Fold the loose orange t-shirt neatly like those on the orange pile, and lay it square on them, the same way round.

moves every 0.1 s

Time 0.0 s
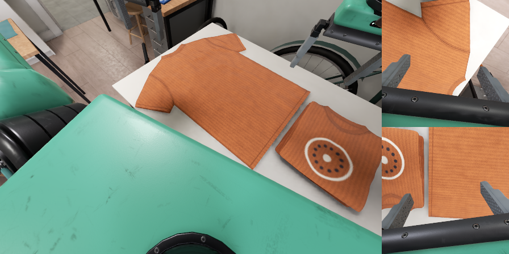C564 R583563317500600500413500549110e646520249 L471566361500600501413499549110e383527334 E529564

R500499499 L500499499
E490498
E466494
E433487
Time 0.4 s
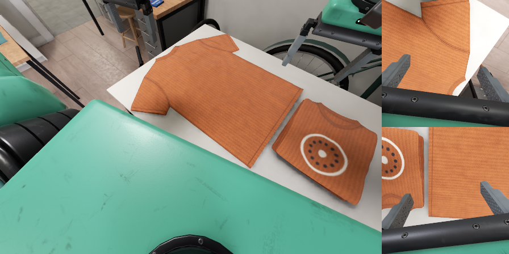C563 R576563322500600500409500542110e644520260 L461566358500600500410499543110e375527325 E525563

E401481
L501499498 E378477
E371476
E380477
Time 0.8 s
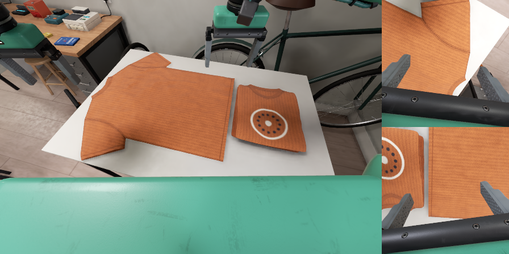C558 R525565345500600500400500493110e615522323 L407567320499600500400499493110e348528249 E496557

E404482
E439488
hold
hold
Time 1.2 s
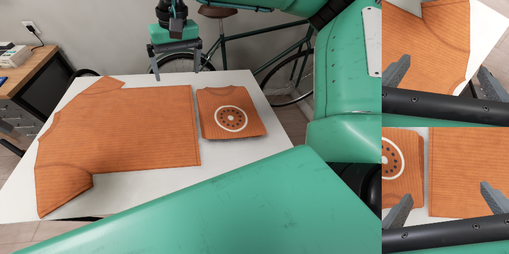C555 R494566345500600500406500467110e587523349 L388568290499600500406499467110e350529206 E480554

hold
hold
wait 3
B500506493
B501517480
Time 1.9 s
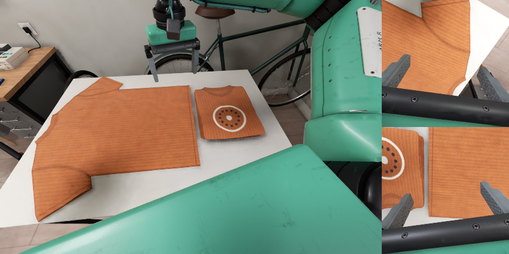C555 R493566345500600500406500466110e585523349 L387568289499600500406499466110e349529205 E480554

B502531464
B504542451
B505551441
B506557433
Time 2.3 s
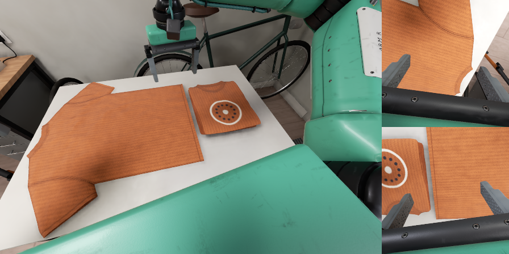C555 R493566345500600500406500466110e585523349 L387568289499600500406499466110e349529205 E480554

B507560429
B507560430
R502500500 B506556434
B505550440
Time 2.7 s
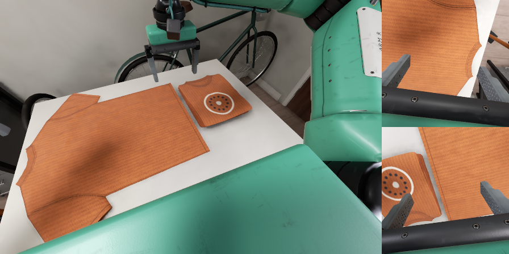C555 R494566345500600500406500466110e586523349 L388568289500600500406500466110e350529205 E480554

B504541451
B502531464
B501518479
hold
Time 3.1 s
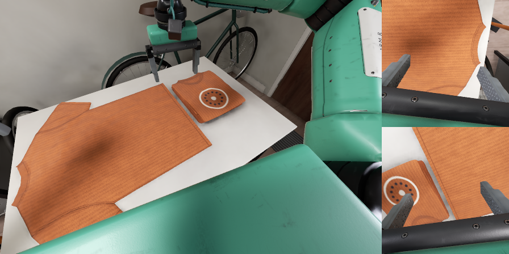C555 R494566345500600500406500466110e588523349 L388568289500600500406500466110e351529205 E480554

hold
hold
hold
hold
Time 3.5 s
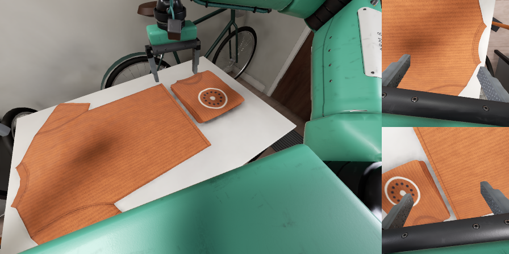C555 R494566345500600500406500466110e586523349 L387568289499600500406499466110e349529205 E480554

hold
hold
hold
E506501
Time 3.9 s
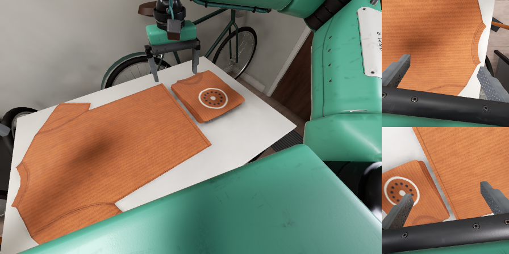C555 R494566345500600500406500466110e586523349 L387568289499600500406499466110e350529205 E480554

E527502
E558504
E586505
E598505
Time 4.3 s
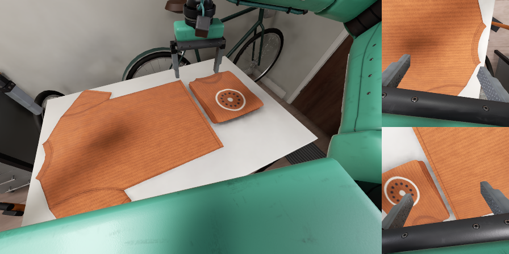C555 R516565345500600500401500485110e607522331 L401568311499600500401499485110e347529236 E491555

E589505
E561503
hold
hold
